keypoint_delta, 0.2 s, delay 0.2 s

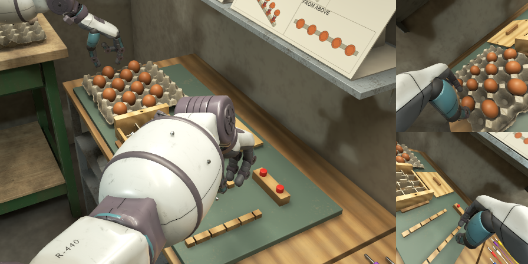R 77 627 702, 0 100 0, 62 0 78, 19, tips 21 38 153, 30 78 155, 6 77 155. L -293 688 1368, 0 100 -1, -94 0 -35, 29, tips 21 -24 153, 22 -92 155, 8 -54 93. Base. Camera 801, 1 58 81, 100 -2 0

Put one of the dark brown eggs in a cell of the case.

R500500500497500497502500504i500500500 L498527500505501503496501500t500500500i500500500m500500500 B500500500
